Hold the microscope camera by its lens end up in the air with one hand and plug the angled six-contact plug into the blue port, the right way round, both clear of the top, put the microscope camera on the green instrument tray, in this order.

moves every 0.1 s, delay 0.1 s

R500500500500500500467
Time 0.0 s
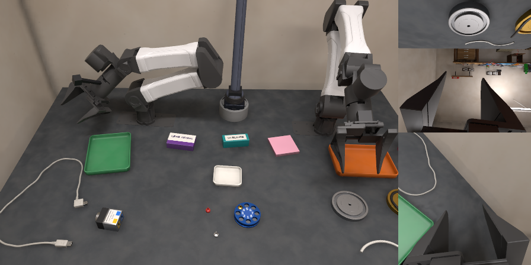C542 R397655452424558470435440547075 L595653378488552416598492481075

R499500492503498501500
R498501481507494503500
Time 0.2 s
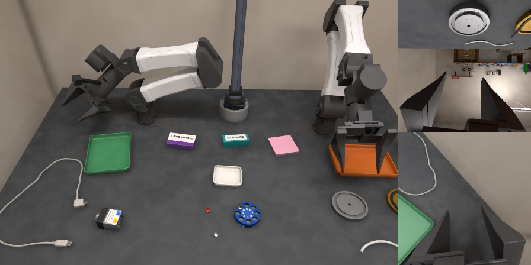C542 R397655452424558470435440547058 L595653378488552416598492481075

R497503466513489504500
R495505455519484505500
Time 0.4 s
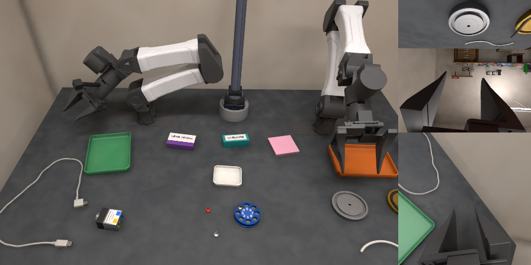C542 R397656448425558469434435538042 L595653378488552416598492481075

R496506448523481506500
R495503447525478508500
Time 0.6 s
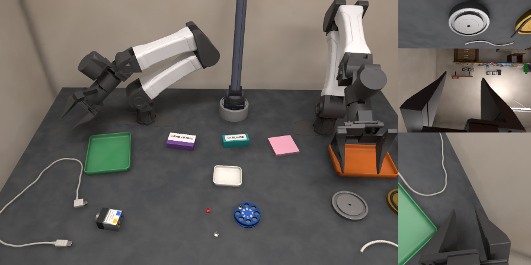C542 R397659439428562469432430520042 L595653378488552416598492481075

R499501447528474510500
R505503449530472509500
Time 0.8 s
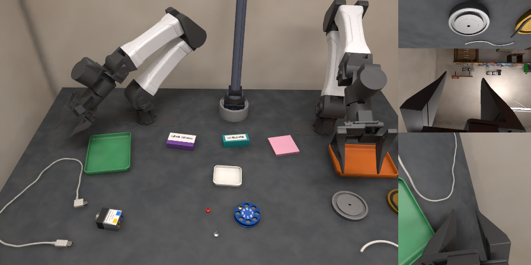C542 R397661430429564470434425498042 L595653378488552416598492481075

R511504453530472508500
R515505455531472507500
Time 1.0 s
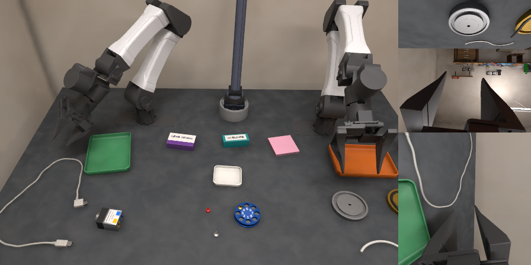C542 R398661421430565470441424473042 L595653378488552416598492481075

R519505458532472506500
R522505459533472506500
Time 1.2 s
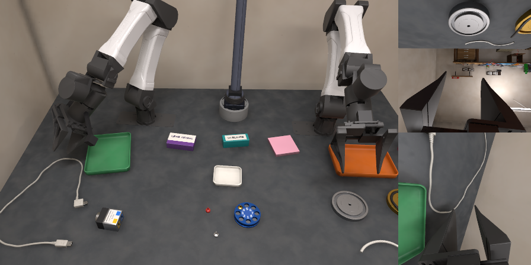C542 R400662412432567471451429450042 L595653378488552416598492481075

R525504460533472506500
R527503460533473506500
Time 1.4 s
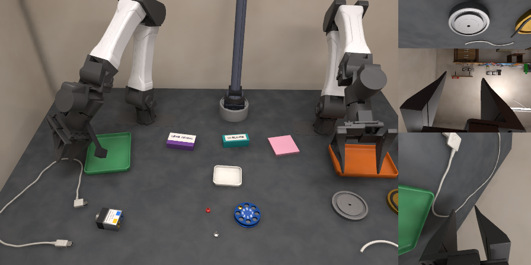C542 R404662405434570474464440429042 L595653378488552416598492481075

R529500460533472507500
R530499459531473507500
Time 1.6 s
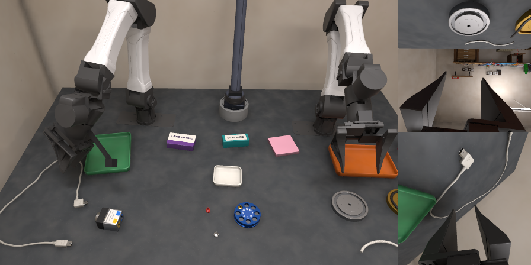C542 R409663397435572478480455413042 L595653378488552416598492481075

R530504461530475506500
R528511463528477506500
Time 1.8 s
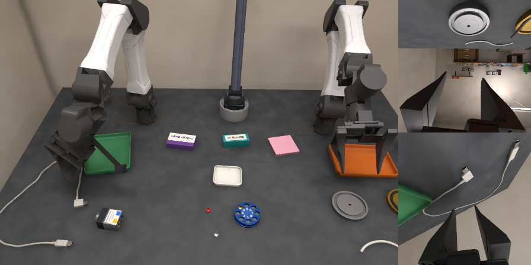C542 R415663389435573480497472404042 L595653378488552416598492481075

R521519473524481505500
R512525486518486504500
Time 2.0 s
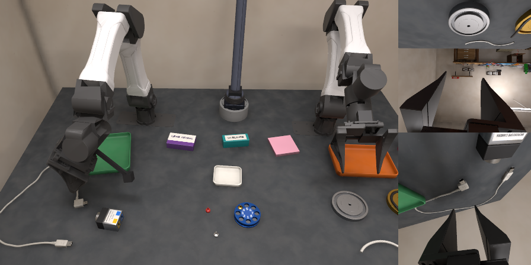C542 R420665382435574483512488401042 L595653378488552416598492481075

R507523496512491503500
R504516499507494502500
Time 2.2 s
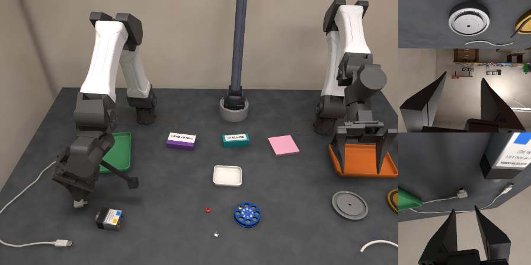C542 R422670381435574486519498402042 L595653378488552416598492481075

R501507498503497501500
hold
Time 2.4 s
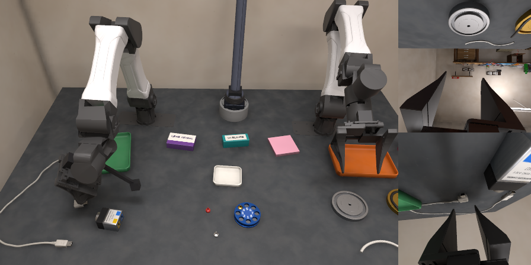C542 R422671380435574486522501402042 L595653378488552416598492481075

hold
hold
R498507501500499501500
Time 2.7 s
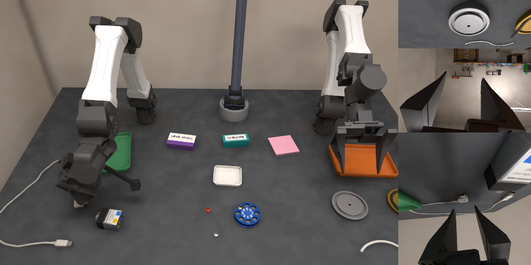C542 R422672380435574486522501403042 L595653378488552416598492481075

R496510501498498500500
R497513502498498500500
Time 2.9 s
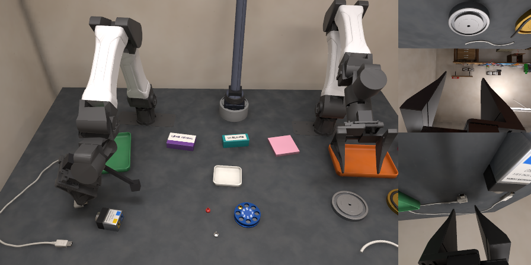C542 R422672380435574485523500403042 L595653378488552416598492481075

R497512503498498500500
R497509502498498500500
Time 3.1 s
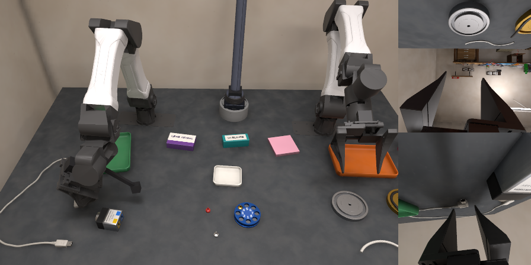C542 R421675380435574484524500403042 L595653378488552416598492481075

R496508501498498500500
R497505500
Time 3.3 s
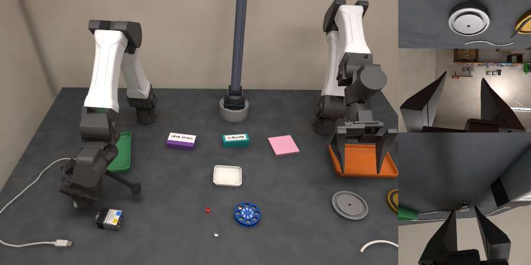C542 R421678381435574482525499403042 L595653378488552416598492481075

R498503499
hold
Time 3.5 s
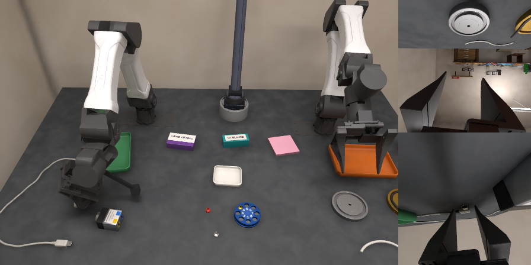C542 R420678381435574482526499403042 L595653378488552416598492481075

hold
hold
R499501501500499500460
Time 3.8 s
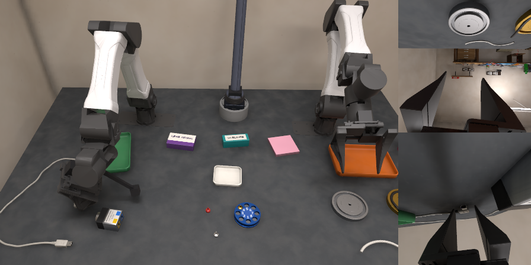C542 R420678380435573481526498403042 L595653378488552416598492481075

R499501501500499500460
R499501502500500500460
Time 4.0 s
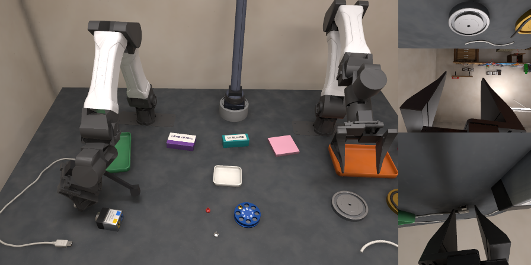C542 R420678380435573481526498404031 L595653378488552416598492481075

R500501501500500499479
hold
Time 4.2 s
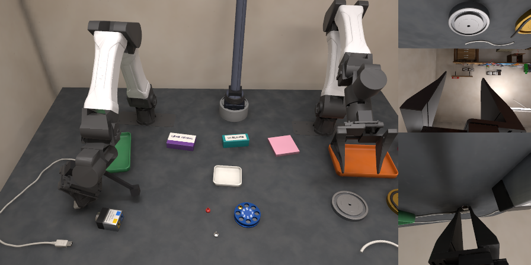C542 R420679380435573481526498404021 L595653378488552416598492481075

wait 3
R499488500499495501500 L486494500504504503460
R499475498497488503500 L470489501508508506460
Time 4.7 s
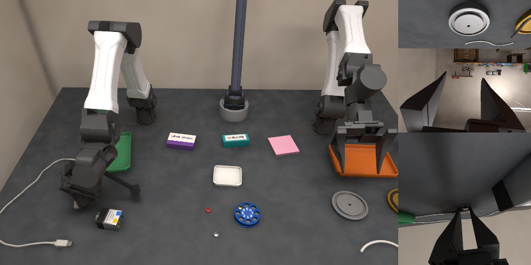C542 R420678380435573481527498404021 L595653378488552416598492481075

R501462497494478505500 L454483502512513509465
R506456496493469507500 L446480503514516510500
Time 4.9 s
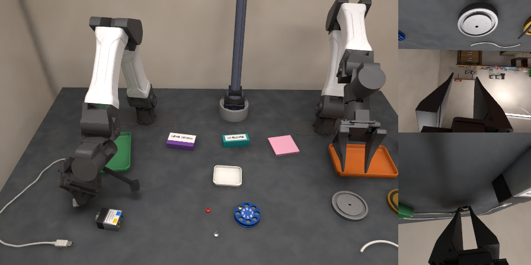C542 R420674380435572474535498406021 L589652378481557420597498475037

R516458497492464509500 L446481504515517511500
R526466498492462510500 L449483504514516511500
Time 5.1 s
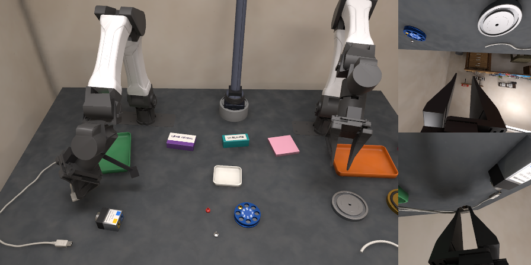C542 R422666379439567458554496416021 L579648379469563429594506465034

R533476500492461510500 L452486504514514510500
R537484500492460510500 L453487503513514509500
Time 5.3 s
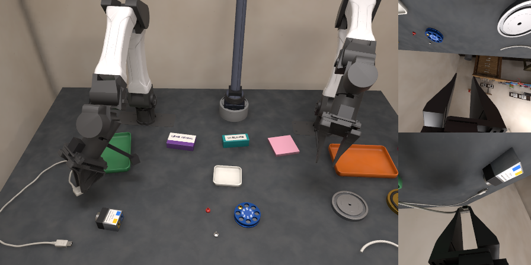C542 R427660379448562441573497432021 L570646380458567438589516457034

R537489500491460511500 L453487503513513509500
R535492500491461511500 L454488503512513509500
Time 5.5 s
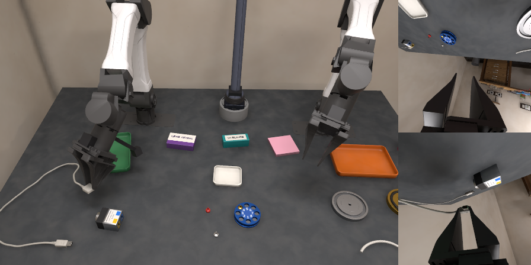C542 R433658379461556427588499452021 L562644381450569448584524451034

R534492500491462511500 L455490504512513509500
R535490501491462510500 L456492505512513509500
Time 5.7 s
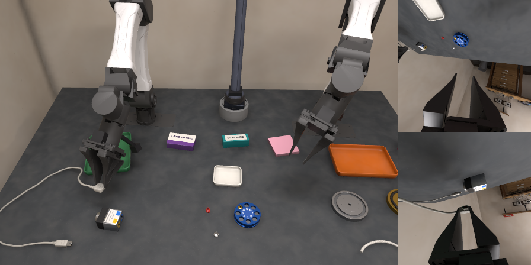C542 R440657380477551417597504475021 L554642381442570457578532447034

R536487501490461510500 L456493506513513509500
R536485501490461510500 L457494505512512508500
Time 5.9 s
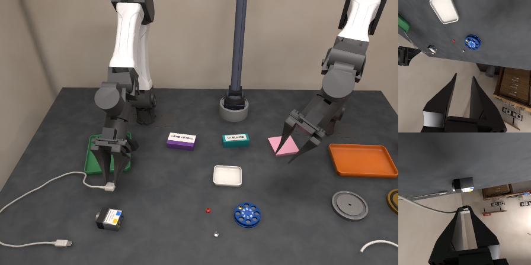C542 R446656380495546411600509499021 L546641382436569468572541444034

R537486502491460511500 L456495506513513508500
R537487503491461511500 L456496506513513508500
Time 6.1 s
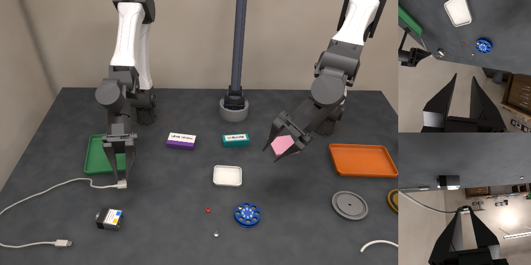C542 R453653380516542411596516524021 L539640383430568478565548442034

R537490506492461510500 L455497506514513509500
R537489508493461509500 L453497505514513509500
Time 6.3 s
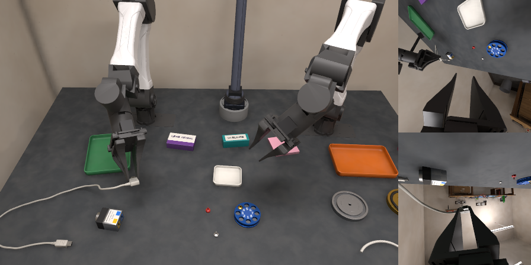C542 R461652381535540415585523547021 L531639384426566490558556441034

R537486508492461509500 L451499506514514509500
R536483509492463509500 L450501507515515509500
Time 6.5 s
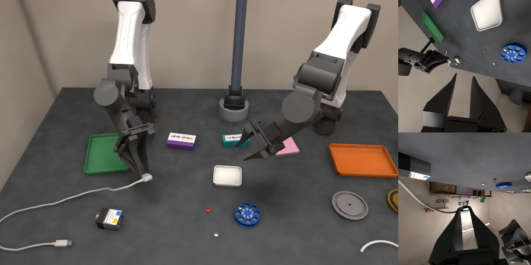C542 R468651383554539426569530566021 L523639385422562502549564441034

R535484510492466508500 L450504507515515509500
R536485511493469507500 L452507506515514509500
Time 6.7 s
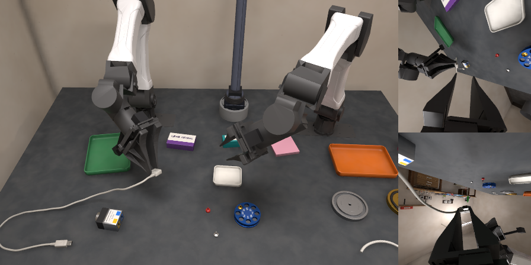C542 R474649385567540437551537578021 L514639386419557515540572443034

R534487510495475506500 L459509507514513508500
R530488509496481504500 L466510507512511507500
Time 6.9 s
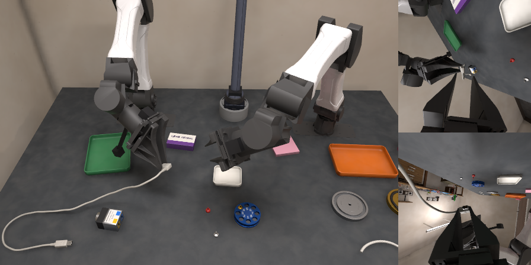C542 R480647387576541449534542584021 L505640387418551526531578446034

R521491506497488502500 L477507505508507504500
R512494503498493501500 L487504503505504502500
